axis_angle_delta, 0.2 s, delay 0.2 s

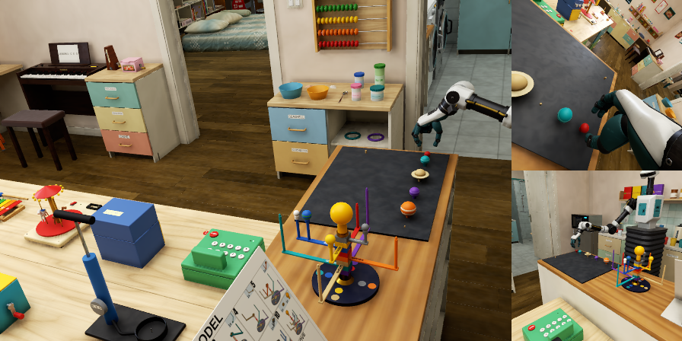R 594 -346 76, 0 0 -100, 98 18 0, 40, tips 15 19 124, 24 74 126, 6 74 126, -10 40 66, -21 39 60. Base. Camera 94 1287 894, 56 -68 -46, -81 -58 -13

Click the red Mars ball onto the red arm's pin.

position: 0.0 0.0 -1.1; rotation: -0.36 -0.90 -0.23 0.2; gripper: 4.1; thumb: 0.0 0.0 0.0; index: 0.0 0.0 0.0; middle: 0.0 0.0 0.0; ring: 0.0 0.1 0.0; little: 0.0 0.0 0.0
base: 0.0 0.0 0.0
